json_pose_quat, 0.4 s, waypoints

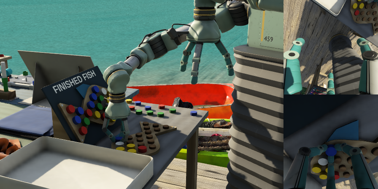R 516 -367 27, -1 0 -100, -89 45 1, 23, tips 0 -18 145, 17 10 146, -17 11 145. L 452 -7 341, 0 0 -100, 0 -100 0, 142, tips 0 82 147, 71 -41 147, -71 -41 147. Base. Camera 1198 739 601, -56 -78 -30, -81 58 -1
{"right": {"position": [0.516, -0.367, 0.027], "rotation": [0.003, 0.523, -0.853, -0.001], "gripper": 0.023, "thumb": [0.000, -0.018, 0.145], "index": [0.017, 0.010, 0.146], "middle": [-0.017, 0.011, 0.145]}, "left": {"position": [0.452, -0.007, 0.341], "rotation": [0.001, -1.000, 0.000, 0.001], "gripper": 0.142, "thumb": [0.000, 0.082, 0.147], "index": [0.071, -0.041, 0.147], "middle": [-0.071, -0.041, 0.147]}, "base": [0.000, 0.000, 0.000]}

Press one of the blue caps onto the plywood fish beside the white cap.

{"right": {"position": [0.515, -0.367, 0.009], "rotation": [0.005, 0.523, -0.852, 0.000], "gripper": 0.008, "thumb": [0.000, 0.003, 0.134], "index": [-0.012, -0.007, 0.125], "middle": [0.011, -0.006, 0.126]}, "left": {"position": [0.452, -0.006, 0.340]}}
